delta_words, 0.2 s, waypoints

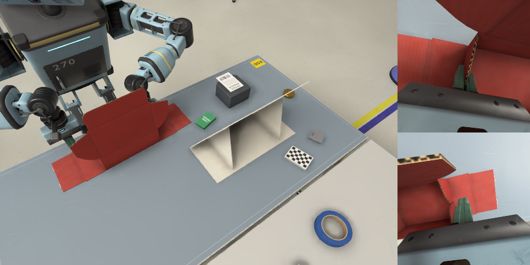R -439 765 509, 13 98 -16, -81 1 -59, 0. L -191 861 674, 22 92 -33, -83 0 -56, 2. Base. Camera 879, 0 80 61, 100 0 0

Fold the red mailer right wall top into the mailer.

R left 39 down 2 near 18 tipaway 3 tipleft 3 open 1 L down 13 away 1 tipaway 0 close 2 B500500500
